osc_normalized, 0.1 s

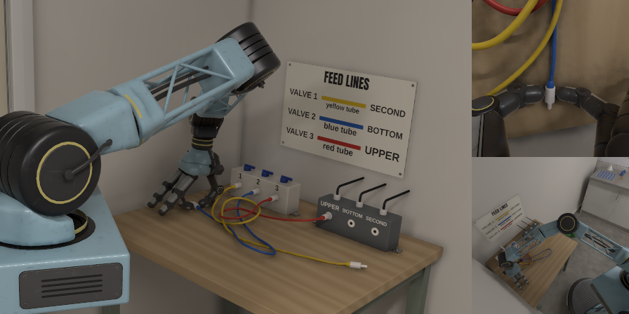R 515 666 4, -5 -2 -100, -97 -24 6, 16, tips 0 -21 157, 30 123 158, 0 19 160, -30 125 157. Base. Camera 12 -928 629, 35 90 -27, 94 -34 6

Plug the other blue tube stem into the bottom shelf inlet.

[0.000, 0.000, 0.000, 0.000, 0.000, 0.000, 0.89, 0.000, 0.013, -0.005, 0.000, 0.000, 0.000, 0.000, -0.006, 0.000, 0.000, 0.000, 0.000, 0.000, 0.000, 0.000]
